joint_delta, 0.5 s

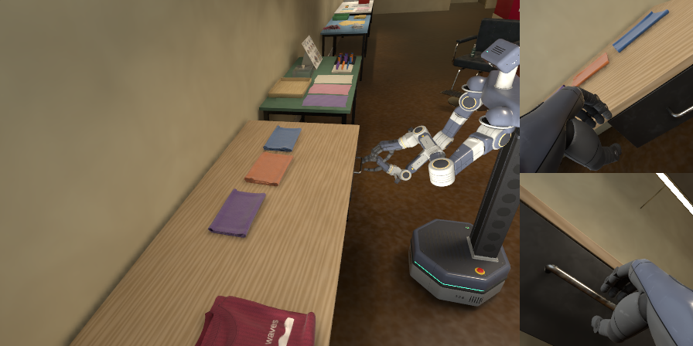R joints 29 21 -83 47 -116 -68 149, 587 -103 703, 96 1 -27, 27 0 96, 38, tips 15 21 124, 21 73 125, 4 73 125, -13 74 122, -27 76 109. L joints 41 74 -95 116 18 -79 80, 520 104 882, 34 -1 -94, -94 0 -34, 39, tips 15 -20 124, 21 -74 126, 4 -74 125, -12 -75 122, -27 -77 109. Torso joints 480. Base. Camera 584 1703 1801, 30 -79 -54, -95 -31 -9

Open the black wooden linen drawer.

R492504504495505499501500t500500500r500501500l500500500 L500500500500500500500499t500500500i500499500m500500500r500500500l500501500 B500500500
